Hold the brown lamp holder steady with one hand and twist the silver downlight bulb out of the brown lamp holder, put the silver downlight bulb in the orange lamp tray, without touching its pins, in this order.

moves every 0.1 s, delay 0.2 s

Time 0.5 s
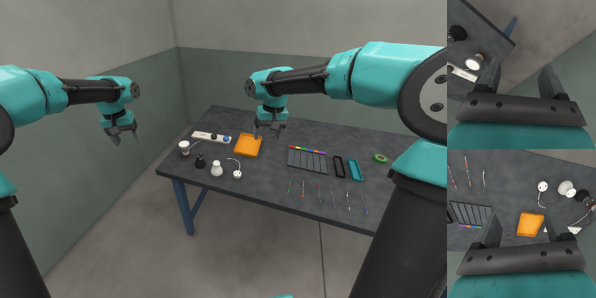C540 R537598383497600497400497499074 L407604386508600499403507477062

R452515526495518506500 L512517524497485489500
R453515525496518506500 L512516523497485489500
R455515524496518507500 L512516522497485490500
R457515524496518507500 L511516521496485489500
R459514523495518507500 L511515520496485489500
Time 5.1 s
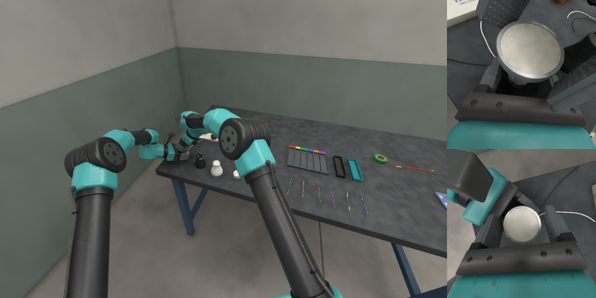C540 R444647435442578523537500593074 L447661435583541538542500409062

R499500500500500500481 L500501501499500500472
R499499500
L501501501
L501501500500500500500
L501501499
hold
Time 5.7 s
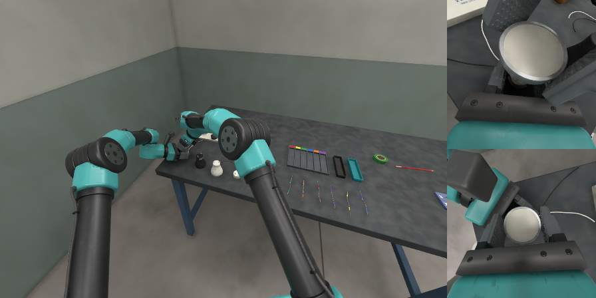C540 R444647435442578524537500593059 L447661435583541539542500409039

hold
R500500500500496500500
R500500500500491500500
R500500499500487501500
R499500499500485500500
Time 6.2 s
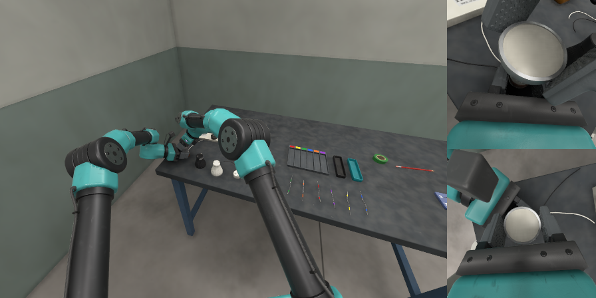C540 R444647435441578521534500594059 L447661435582541539543500410039

R499500499500484500500
R499500499500484500500
R500500499501484501500
R500500499501484501500
R500500499500484500500
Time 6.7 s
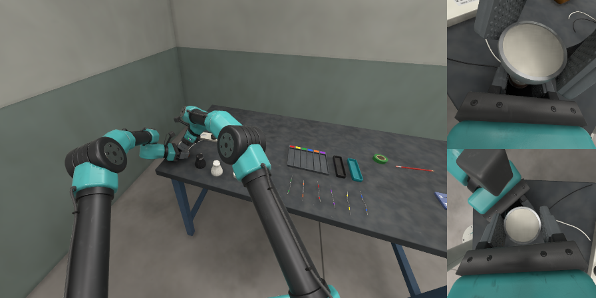C540 R444647435438578504506501600059 L447661435582541539543500410039

R500500499500485500500
R500500499501490500500
R499500500501494500500
R499499500500497500500
R499498500
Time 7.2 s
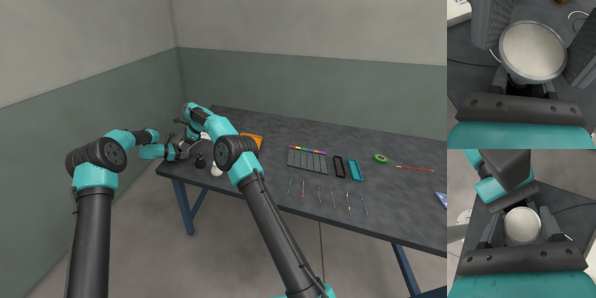C540 R444647434438578489482500598059 L447661435583541539542500409039

R500495500
R500492500
R500488500
R500489500
R500489500
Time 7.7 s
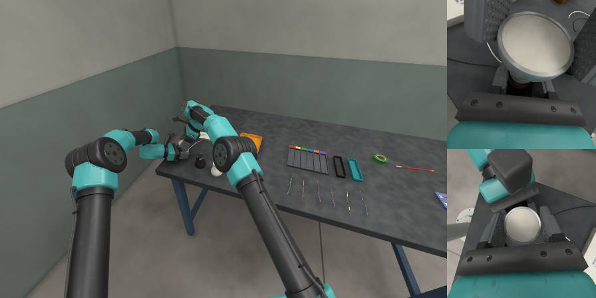C540 R444645434438578488481500598059 L447661435583541539543500409039

R500491500
R500494500
hold
hold
R506493502502498498500 L500501500500500500523
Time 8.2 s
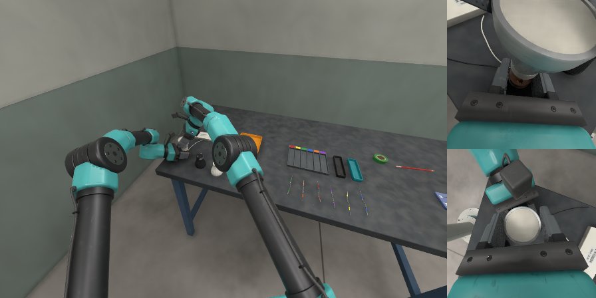C540 R444640434438578488481500598059 L447661435583541539542500409039

R513485504504496496500
R520483505507494493500
R525487505509492490500
R530489505510490488500 L495498499
R534492506511490487500 L489495496
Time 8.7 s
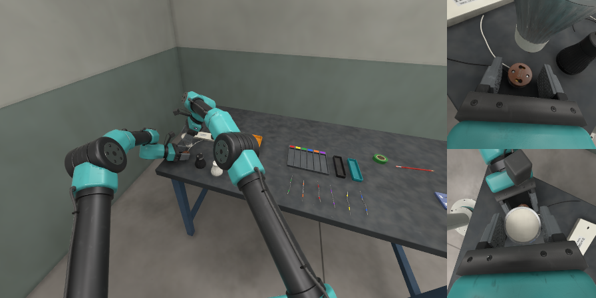C540 R452634436447585491472493596059 L447661435583541539542500409062

R538494506511490487500 L481488492
R542497506511490487500 L476482489
R545499506511490487500 L474476488
R546501506511490488500 L475475488
R547503506511490488500 L478474489
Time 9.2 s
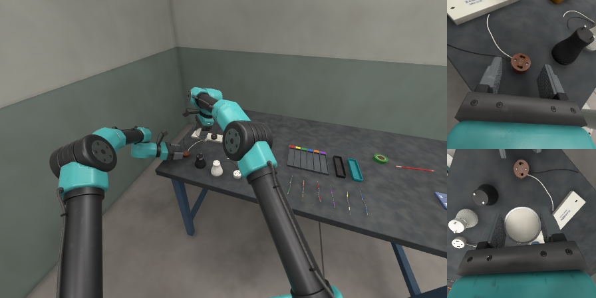C540 R473631439470595501451484586059 L437654431582541539543500410062

R549504507511490487500 L480473490
R548506507511490487500 L483474492
R548508506511490488500 L486476494
R547509506511490488500 L490481496
R545510506511491487500 L493486497
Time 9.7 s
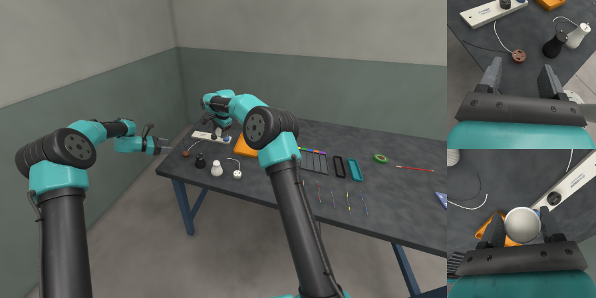C540 R497634442489598515434481572059 L427641426582541539543500410062

R544512506512491487500 L496493498
R541513506511490488500
R538514506511490488500
R534515505511490487500
R528516504511490487500
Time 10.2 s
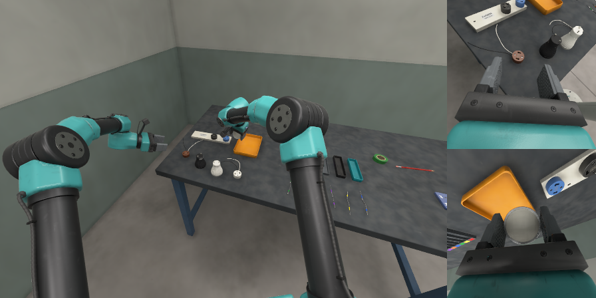C540 R520640445506594534418486555059 L424637425583541539542500409062

R523516504511490488500
R517515503511491490500
R511513503509492491500
R506511502507494493500
R502508501505496495500
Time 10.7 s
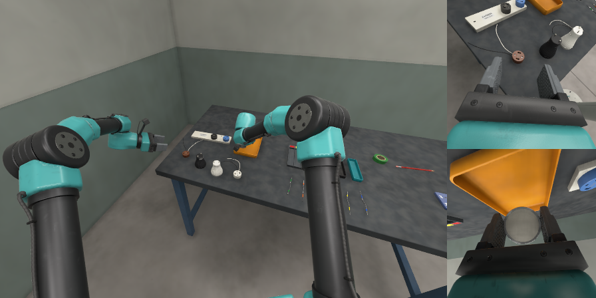C540 R533648446518582554407496537059 L424637425583541539542500409062

R501504501503497497500
hold
hold
hold
R499506500
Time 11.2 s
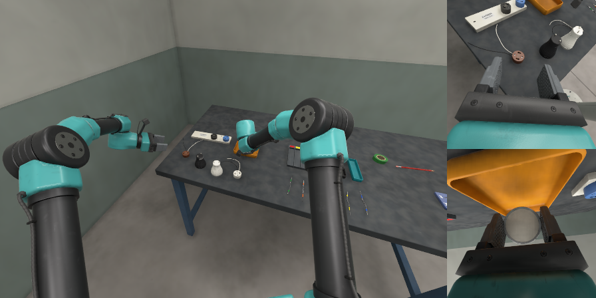C540 R534651447520578560405500531059 L425637425583541539542500409062

R499512500500501500500
R499517500
R500517501
R500515500
R500511500
R500506500
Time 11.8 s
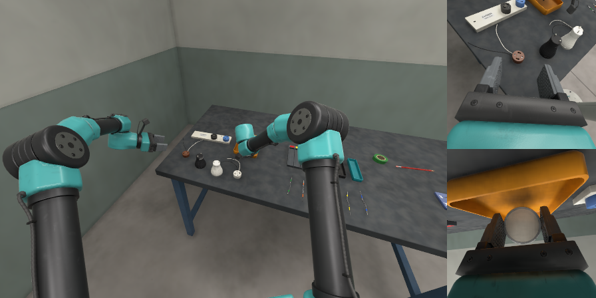C540 R533659447520578560405500532059 L424637425583541539542500409062

R500505500
hold
hold
R500503500500500500521
hold
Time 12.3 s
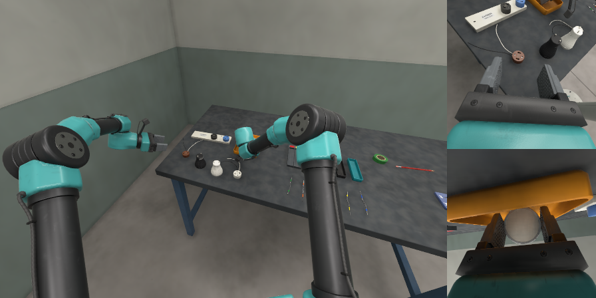C540 R533661447520577560405500532059 L424637425583541539542500409062

hold
hold
hold
hold
hold
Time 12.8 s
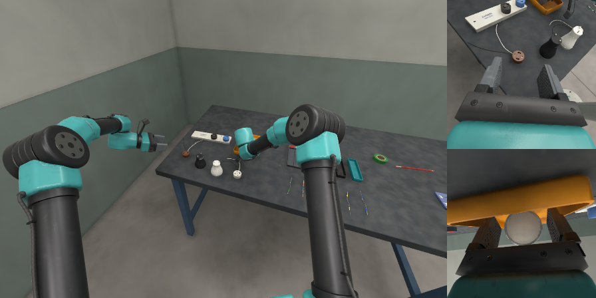C540 R533661447520577560405500532080 L424637425583541539542500409062

hold
R500497499
R500491497
R498481495
R497470492
R497463490
R497460489
R497463491
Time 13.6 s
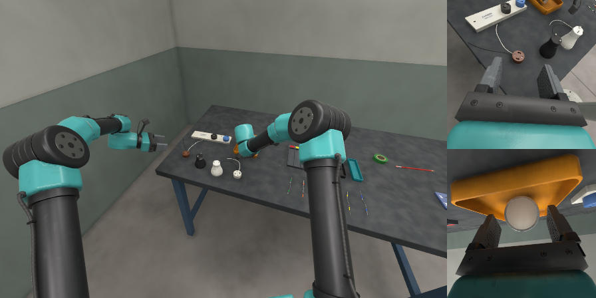C540 R533654445520577560405500532080 L424637425583541539542500409062

R497467492
R498473494
R498479496
R499487498
hold
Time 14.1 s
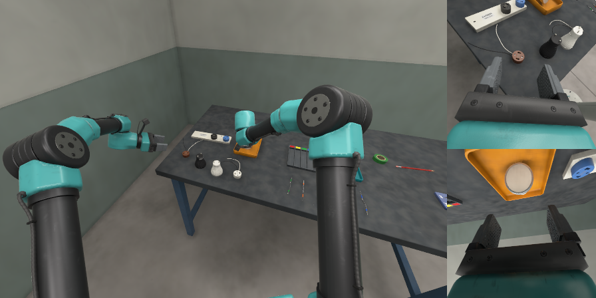C540 R531635440520577560405500532080 L424637425583541539542500409062

hold
hold
R500500500
hold
hold
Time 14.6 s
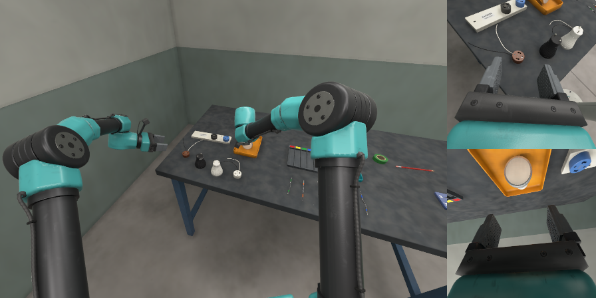C540 R531632440520577560405500532080 L424637425583541539542500409062

hold
hold
hold
hold
hold
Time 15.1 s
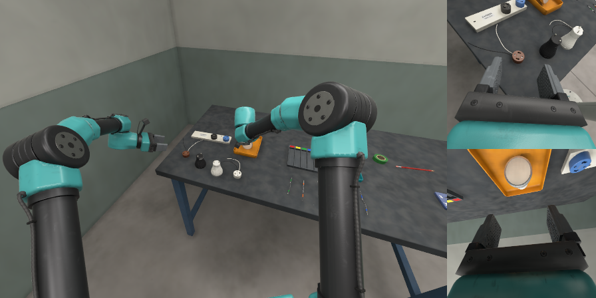C540 R531632440520577560405500532080 L424637425583541539542500409062

done
